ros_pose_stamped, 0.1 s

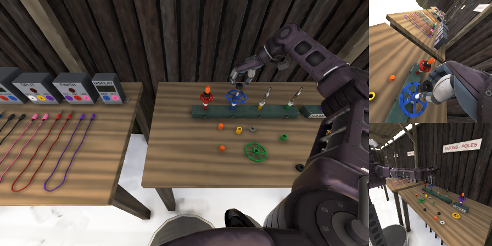R 511 -392 187, 0 1 -100, 51 86 1, 21, tips 12 21 104, 19 56 105, 5 54 105, -9 36 47, -18 35 42. Base. Camera 122 -28 559, 58 -20 -79, -33 -95 0
pose: {position: {x: 0.5108, y: -0.3918, z: 0.1865}, orientation: {x: -0.266, y: -0.964, z: -0.005, w: 0.001}}
gripper: {position: 0.0213}
thumb: {thumb_x: 0.0121, thumb_y: 0.0208, thumb_z: 0.1040}
index: {index_x: 0.0194, index_y: 0.0558, index_z: 0.1047}
middle: {middle_x: 0.0051, middle_y: 0.0536, middle_z: 0.1053}
ring: {ring_x: -0.0086, ring_y: 0.0360, ring_z: 0.0467}
little: {little_x: -0.0182, little_y: 0.0349, little_z: 0.0424}
base: {forward: 0.0000, left: 0.0000, turn_left: 0.000}

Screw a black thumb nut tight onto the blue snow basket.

pose: {position: {x: 0.5169, y: -0.4009, z: 0.1814}, orientation: {x: -0.286, y: -0.958, z: 0.000, w: -0.002}}
gripper: {position: 0.0064}
thumb: {thumb_x: 0.0138, thumb_y: 0.0367, thumb_z: 0.0997}
index: {index_x: 0.0184, index_y: 0.0478, index_z: 0.1022}
middle: {middle_x: 0.0049, middle_y: 0.0461, middle_z: 0.1023}
ring: {ring_x: -0.0087, ring_y: 0.0362, ring_z: 0.0463}
little: {little_x: -0.0177, little_y: 0.0341, little_z: 0.0433}
base: {forward: -0.0001, left: -0.0002, turn_left: 0.000}
